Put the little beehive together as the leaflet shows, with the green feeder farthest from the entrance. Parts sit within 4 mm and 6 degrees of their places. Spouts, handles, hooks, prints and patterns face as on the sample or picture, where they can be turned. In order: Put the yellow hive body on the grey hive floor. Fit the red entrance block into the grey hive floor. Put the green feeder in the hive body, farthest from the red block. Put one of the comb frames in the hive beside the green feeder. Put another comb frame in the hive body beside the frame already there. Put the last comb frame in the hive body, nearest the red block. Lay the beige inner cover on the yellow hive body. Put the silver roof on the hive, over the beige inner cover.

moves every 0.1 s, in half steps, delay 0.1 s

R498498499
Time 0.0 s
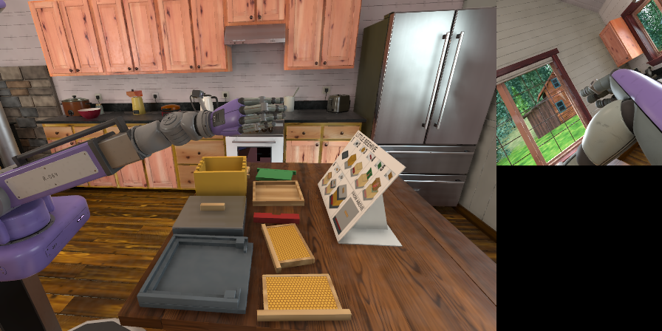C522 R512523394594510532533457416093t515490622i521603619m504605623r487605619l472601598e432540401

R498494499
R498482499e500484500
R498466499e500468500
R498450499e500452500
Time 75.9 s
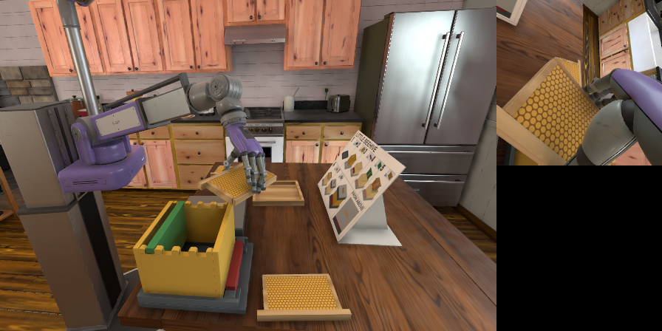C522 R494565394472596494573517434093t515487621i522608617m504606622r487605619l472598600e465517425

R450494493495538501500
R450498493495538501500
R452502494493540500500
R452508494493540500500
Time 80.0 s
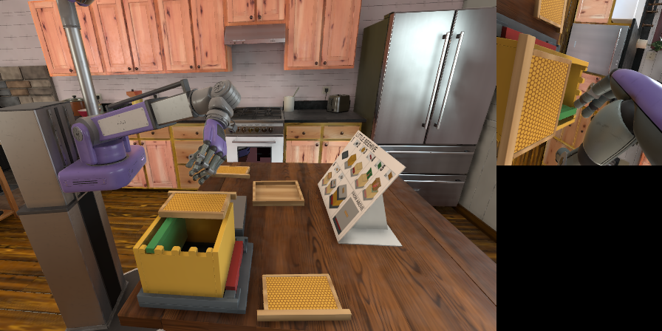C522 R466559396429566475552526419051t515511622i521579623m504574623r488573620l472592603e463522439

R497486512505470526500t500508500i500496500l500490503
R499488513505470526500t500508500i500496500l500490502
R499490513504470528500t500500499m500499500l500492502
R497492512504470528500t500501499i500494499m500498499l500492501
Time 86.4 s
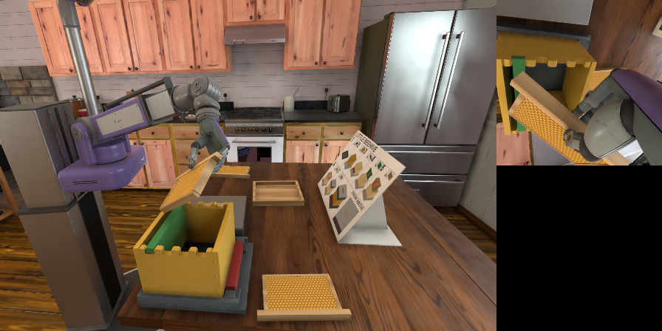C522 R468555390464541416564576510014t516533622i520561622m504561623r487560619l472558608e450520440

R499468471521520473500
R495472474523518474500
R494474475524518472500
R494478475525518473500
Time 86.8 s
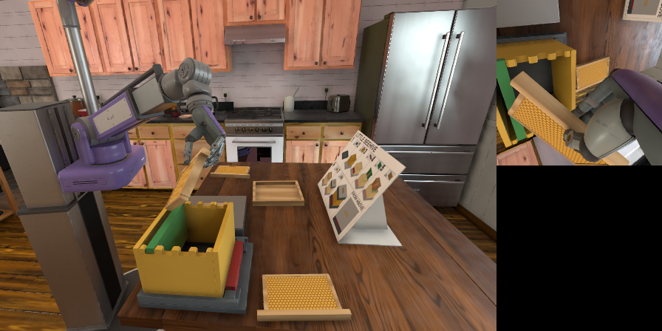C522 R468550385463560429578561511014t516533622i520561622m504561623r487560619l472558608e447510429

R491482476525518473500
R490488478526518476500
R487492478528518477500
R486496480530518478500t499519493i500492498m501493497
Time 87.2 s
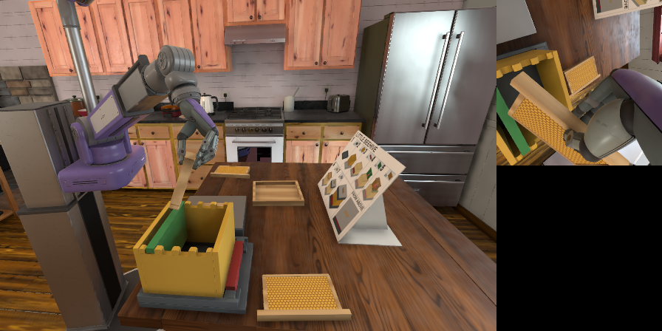C522 R466548380467578447589544510014t516533622i520561622m504561623r487560619l472558608e442504418

R485498482530518478500
R484500483530518478500
R484502483530516478500
R483508485530518478500
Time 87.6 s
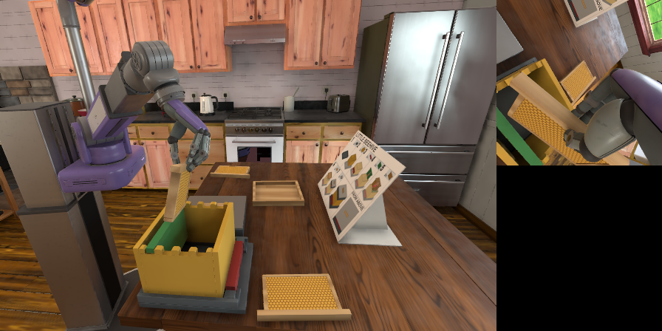C522 R464548377475592468596528506014t516533622i521561623m504561623r487560620l472558608e435502407

R482512487530518478500
R483518490527518479500
R483520490526516481500
R485520493521514485500
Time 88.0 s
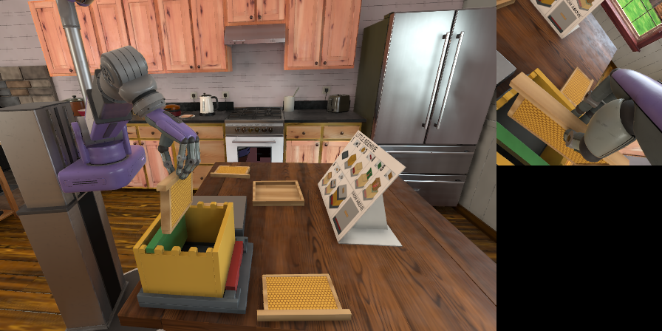C522 R461551375487599490599513498014t516533622i521561623m504561623r487560620l472558608e426506397

R489516495516510489500
R496510500509506494500
R497502501
hold
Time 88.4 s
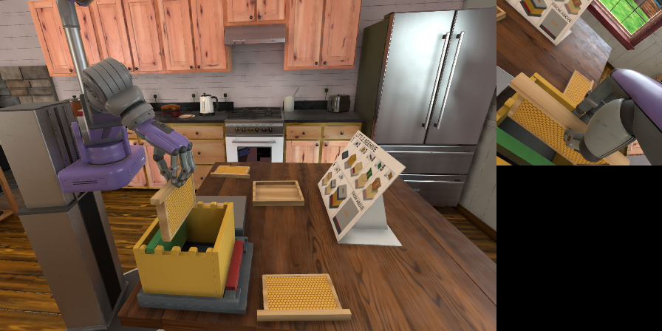C522 R459555375494600500600506493014t516533622i521561623m504561623r487560620l472558608e421510393

R499498502500500500500
hold
R501508503500498500500
R501524503502494501500
R501548503502492501500
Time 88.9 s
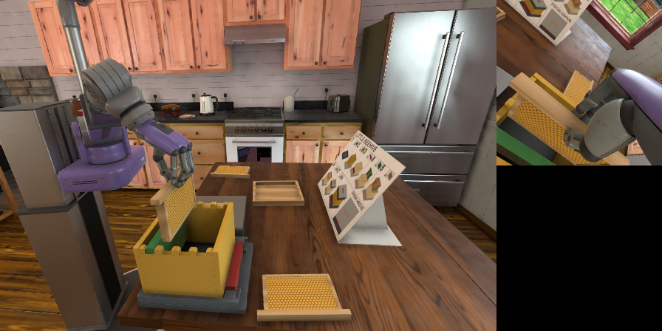C522 R459555375494600501600506493014t516533622i521561623m504561623r487560620l472558608e421511393

R502570501
R501580503
R501576503
R499564502
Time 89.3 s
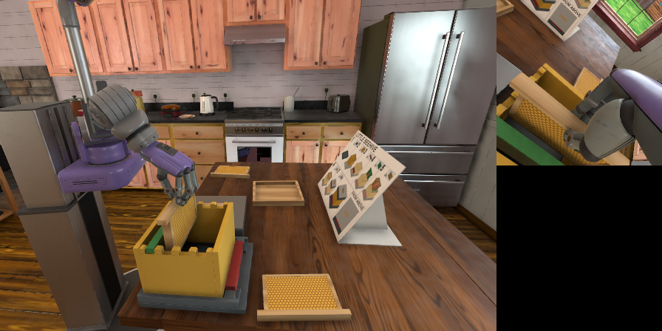C522 R460568375494600501600507496014t516533622i521561623m504561623r487560620l472558608e421522392

R499546502
R499532502
R499526502
R500520500t498518493m500492497
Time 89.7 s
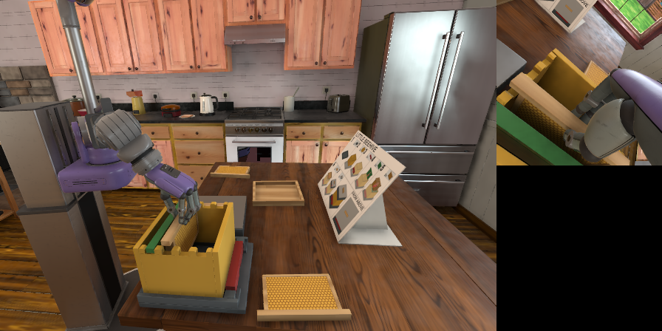C522 R460579375494600501600507496014t516533622i521561623m504561623r487560620l472558608e421531392

R500518500
R499514502
hold
hold
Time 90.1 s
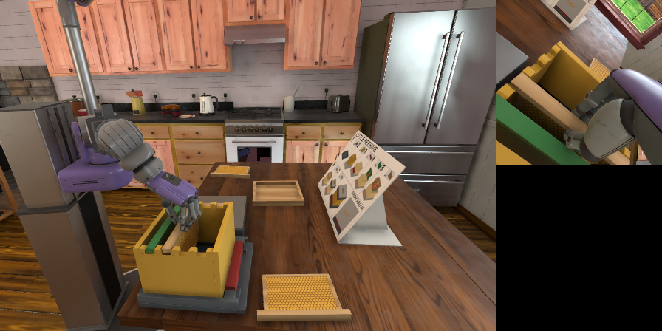C522 R460583375494600501600506496014t515532622i521561622m504561623r487560620l472558608e421535392

hold
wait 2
R502498501
hold
hold
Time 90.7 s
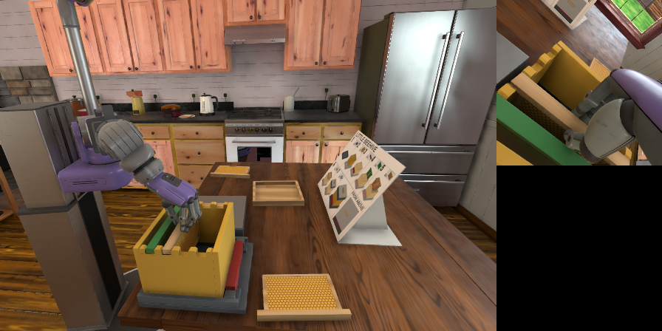C522 R460583375494600501600506496014t515532622i521561622m504561623r487560620l472558608e421535392

hold
Rt499509497i500496499m500496498r500499500
R501500503t500499500i500499500m500499500r500499500
Ri500501500m500501500r500501500l500501500
hold
R500496500t500500499i500502501m500502500r500502500l500502500
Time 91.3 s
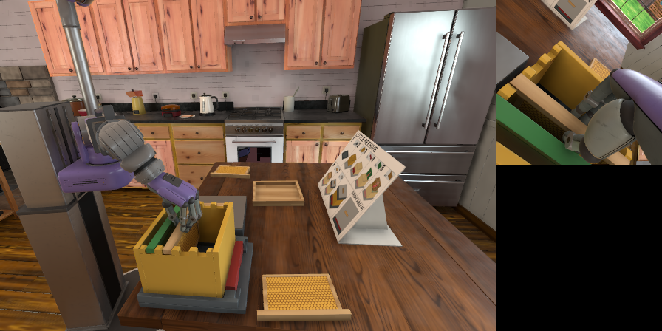C522 R460584375494600501600506496016t515530623i521562623m504561623r487560620l472558608e421535393

R500492500m500502500r500502500l500502500
R500484500t500496499i500504500m500504500r500505500l500505500
R502478501t500499500i500501500m500501500r500502500l500502500
R508472498502506501500t500496500i500504500m500504500r500505500l500505500
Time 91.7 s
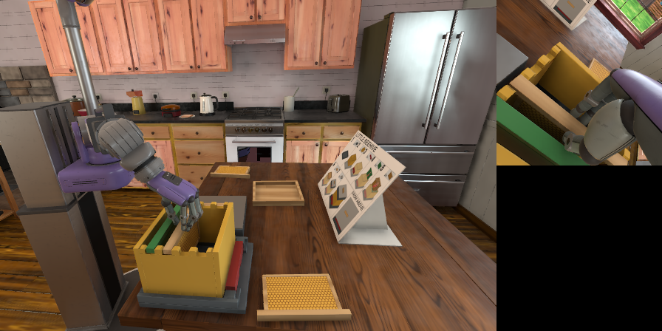C522 R460582375494600501600506496020t515529622i521564623m504564623r487563620l472560608e421534392

R518468494504514505500t500495500i500506500m500507500r500507500l501506500
R531466491505524508500t500492500i500510500m500510500r500509500l500512500
R541468487506532509500t500491500i500511500m500511500r500510500l500512499
R546478486506536509500t500490500i500511500m500511500r500511500l501512499
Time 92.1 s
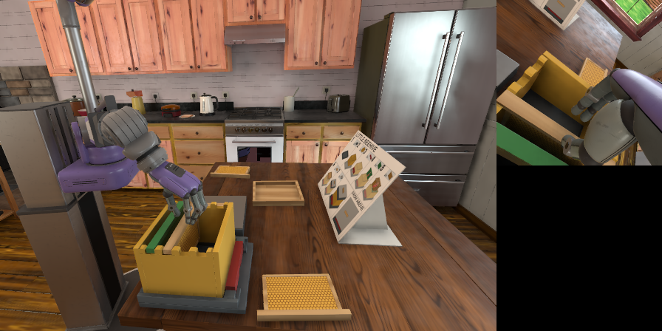C522 R463576374491600504599509488032t515523622i521570623m504571623r487570620l473568608e425528392

R550486483506538509500t500489500i500511500m500511500r500512500l500512498
R553492483505538508500t500488500i500511500m500511500r500513500l500513497
R553496483503538507500t500488500i500512499m500511500r500512500
R553502483503540507500t500488500i500511499m500512500r500512500l500510496
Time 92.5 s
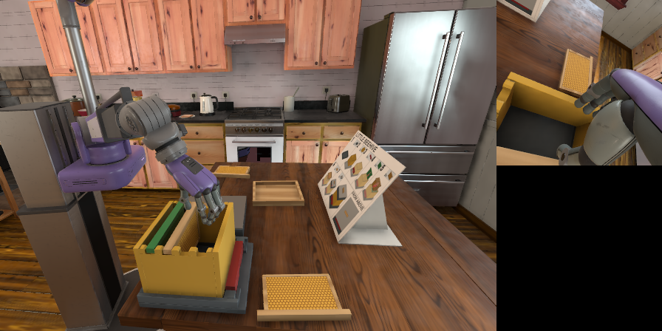C522 R473573371487598512591517463058t515511622i521584623m504584623r487584620l473583606e437524391

R554506481502540504500t500489500i500511498m500512500r500509500l500508497
R555510482501540503500t500489500i500510498m500512500r500511500l500508497
R555512482499538502500t500489499i500510497m500511499r501509500l499511495
R557518483497538501500t500488497i500511495m500511497r501511497l499511494
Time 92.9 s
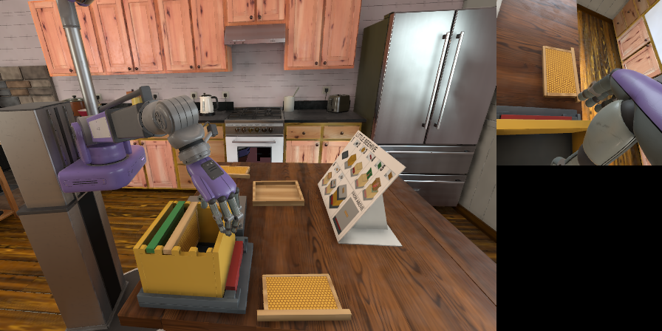C522 R484574367487598518577521440086t515497622i521598621m504599623r487598620l472594602e450524390

R555522482497538498500t499488496i500510495m500511495r500510496l499512492
R557526483495540497500t500488495i500511493m500511494r500511494l501508494
R556528480496540495500t502491496i500510494m500509495r500507496l501505496
R558536481494538494500t501495497i500506496r500507496l500505496
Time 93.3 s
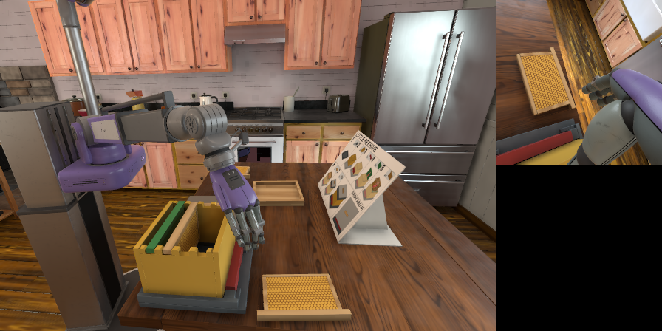C522 R496579363493598519558520421093t515483619i521610616m504612619r488611616l472608594e462528391

R558540481492538493500t500498498
R559544484491538492500
R557548483490538489500
R557556483489536487500
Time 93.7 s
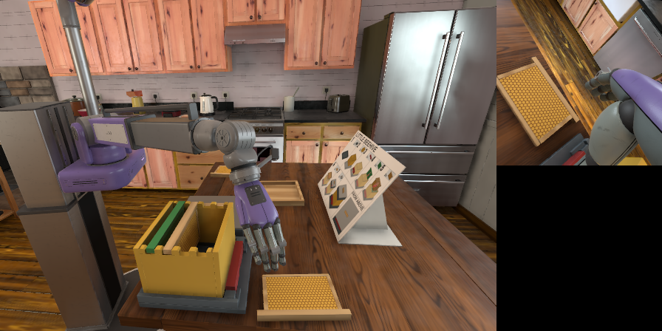C522 R509587359502599516535514407093t515478616i521616612m504618616r488617612l472612590e475536392

R557564483489536484500
R553572485489532484500
R548572487489528487500
R537566490491522488500
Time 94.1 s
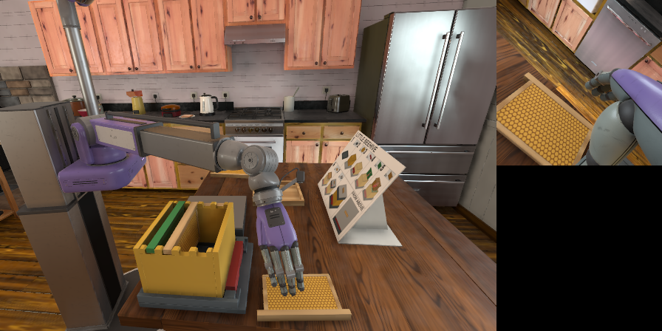C522 R521600355514599507512505401093t514478616i521616612m504618616r488618612l472612590e487550394

R525552494495516490500
R511530497497508493500
hold
hold
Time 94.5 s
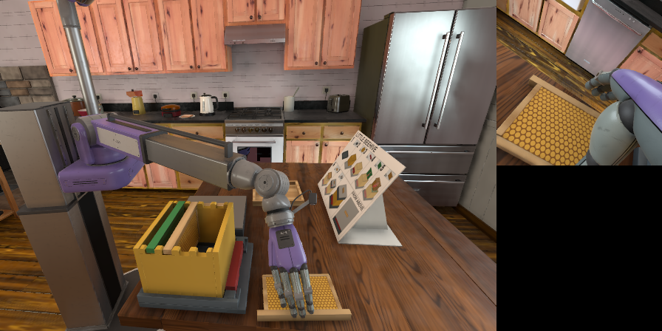C522 R527611353521598500500500400093t514478616i521616612m504618616r488618612l472612590e492561395

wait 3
R497496501
hold
hold
R497498501
hold
hold
R498516499499502502500
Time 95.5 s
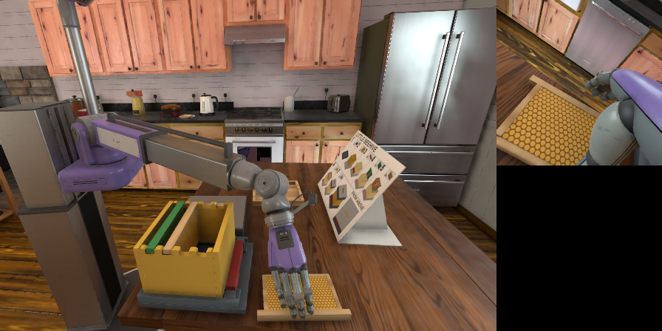C522 R527611353521598500500500400093t514478616i521616612m504618616r488618612l472612590e492561395

R498534499t501502501i500497502m500497502r500497502l500499501
R497536501t501505503i500493504m500493504r500493504l500495504
R497524501t501509505i500490506m500490506r500490506l500492506
Rt500511505i500489506m500489505r500489505l500490507
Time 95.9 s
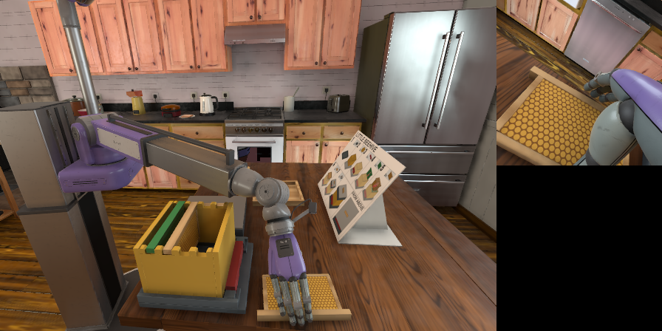C522 R527617353520598500499500400093t515481617i521612614m504613619r488613615l472610593e493566395

Rt500508504i500495503m500494503r500495503l500495504
Rt500499500i500499500m500495501r500499500l500496503
R499500502t500499498i500497501m501500500l500496502
Rt499506500i500493502m500498500r500497501
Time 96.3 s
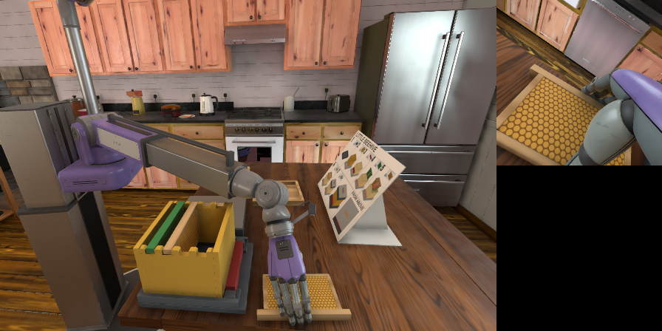C522 R527618353520598499499500400093t515484620i521607617m504606622r488609618l471602598e492567395

Rt500515503i500490503m500497501r500498501
Rt500515504m500495501r500499500
Rt500516503i500488504m500492502r500498501l500499501
Rt499515502r500497501l500498501
Rt497514502m500491502r500498501
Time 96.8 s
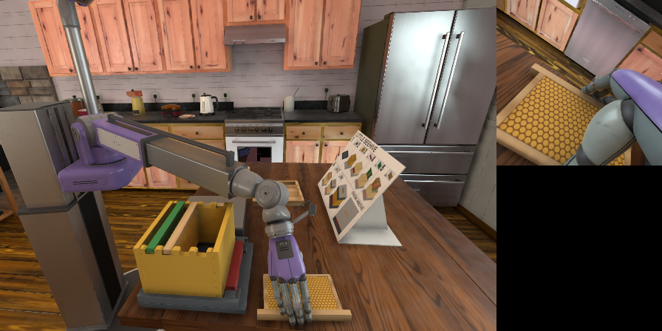C522 R527618353520598500499500400093t517487621i521607618m504607622r488609618l471599600e493567395

Ri500485505r500496502
hold
R498486503
R496462507500502500500t495514501i500487504m501491501r500494502
R490432513500504500500
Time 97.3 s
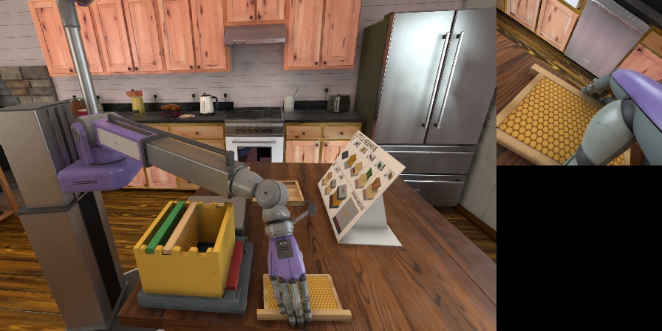C522 R527617353520598500499500400093t517487621i521606618m504606623r487608618l472597600e492567395

R484410523499508502500
R475400537498508503500
R469396547498508503500r501496501
R464396555498510503500
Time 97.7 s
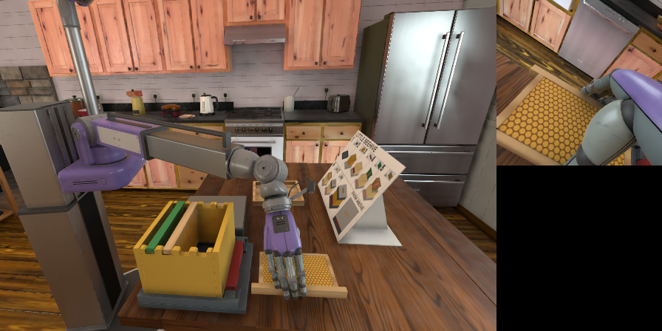C522 R524602357519598498495499400093t516487621i521606618m504606623r487608618l472597600e491553400

R463398562500510504500
R460408569501510503500
R455418578499510502500r500497501
R451438585500512500500
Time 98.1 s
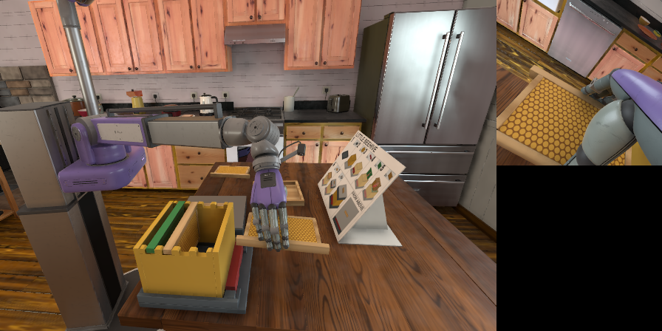C522 R517582369517598496488498401093t515487621i521606618m504606622r488608618l472597600e486536412

R448464590502514497500
R446486585503514495500
R454500568501510494500
R469504544502506497500
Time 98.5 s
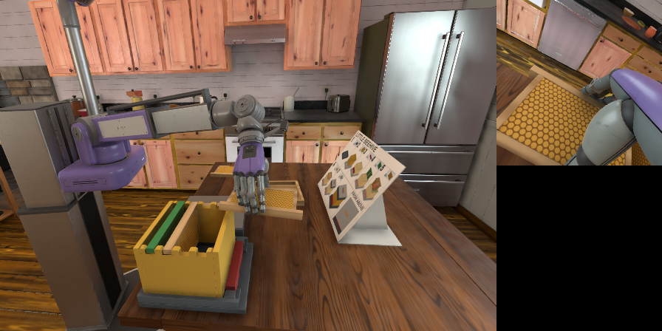C522 R507573386519598495479499402093t515487621i521606618m504606622r488608618l472597600e477529428

R487502522
R496500507
hold
hold
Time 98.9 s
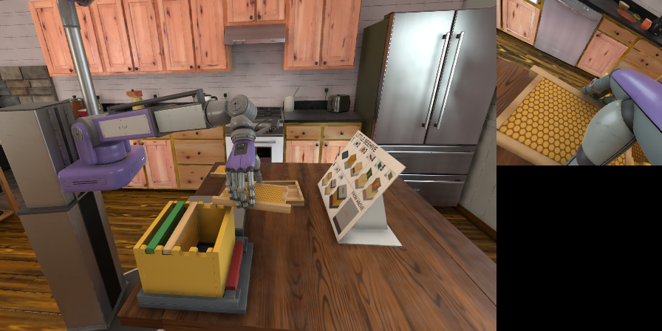C522 R503574392520598495476500403093t515487621i521606618m504606622r488608618l472597600e473530433

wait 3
R500500500
hold
Rt497513501l501499501
hold
